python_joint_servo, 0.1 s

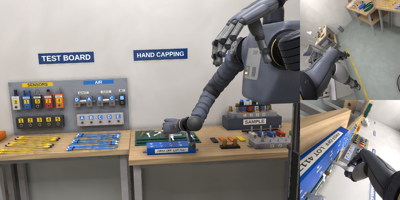R joints 20 50 -71 112 -30 -107 33, 400 -391 105, 0 -95 -30, 100 2 -5, 7, tips 16 29 125, 16 57 126, 7 45 63, -10 43 56, -22 42 50. L joints 68 122 -30 139 112 -74 29, 291 365 485, 0 0 -100, -100 0 0, 96, tips 15 12 123, 21 -106 124, 4 -106 125, -13 -107 122, -28 -104 102. Torso joints 807. Base. Camera 519 995 505, -2 -99 -17, -100 2 -4
right.servo_j([0.357, 0.876, -1.245, 1.955, -0.531, -1.870, 0.582])
right.gripper.move(0.007)
right.move_thumb(0.016, 0.029, 0.125)
right.move_index(0.016, 0.057, 0.126)
right.move_middle(0.007, 0.045, 0.063)
right.move_ring(-0.010, 0.043, 0.056)
right.move_little(-0.022, 0.042, 0.050)
left.servo_j([1.186, 2.128, -0.516, 2.424, 1.961, -1.284, 0.510])
left.gripper.move(0.096)
left.move_thumb(0.015, 0.012, 0.123)
left.move_index(0.021, -0.106, 0.124)
left.move_middle(0.004, -0.106, 0.125)
left.move_ring(-0.013, -0.107, 0.122)
left.move_little(-0.028, -0.104, 0.102)
torso.move(0.807)
base.move(0.000, 0.000, 0.000)

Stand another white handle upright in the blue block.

right.servo_j([0.369, 0.870, -1.271, 1.933, -0.524, -1.866, 0.605])
right.gripper.move(0.000)
right.move_thumb(0.018, 0.044, 0.121)
right.move_index(0.018, 0.045, 0.122)
right.move_little(-0.021, 0.041, 0.051)
left.servo_j([1.188, 2.130, -0.519, 2.427, 1.960, -1.282, 0.510])
